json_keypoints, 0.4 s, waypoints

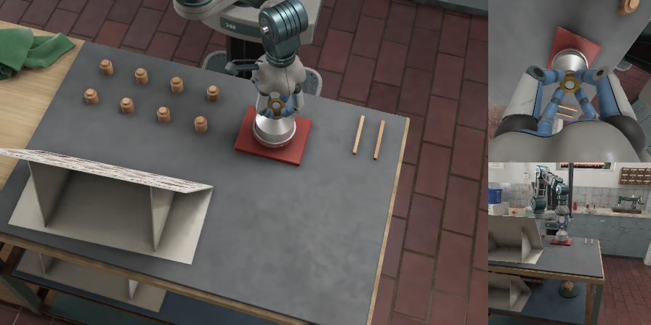R 435 159 150, 0 0 -100, -90 43 0, 32, tips 0 -25 159, 26 0 160, 0 26 159, -25 0 160. Base. Camera 1201 278 1238, -48 -12 -87, -25 97 0
{"arm": {"points": [434.8, 158.8, 270.1, 458.6, 147.8, 150.2, 411.6, 170.1, 150.1], "thumb": [0.0, -25.3, 158.9], "index": [25.7, 0.0, 159.6], "middle": [0.0, 25.8, 159.1], "ring": [-25.2, 0.0, 159.7]}, "base": [0.0, 0.0, 0.000]}

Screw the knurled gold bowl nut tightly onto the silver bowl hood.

{"arm": {"points": [434.5, 159.3, 268.5, 441.7, 143.2, 148.5, 427.9, 175.3, 148.5], "thumb": [0.0, -11.3, 151.0], "index": [2.5, 0.0, 146.4], "middle": [0.0, 3.5, 147.2], "ring": [-1.9, 0.0, 146.7]}, "base": [0.2, 0.0, -0.001]}
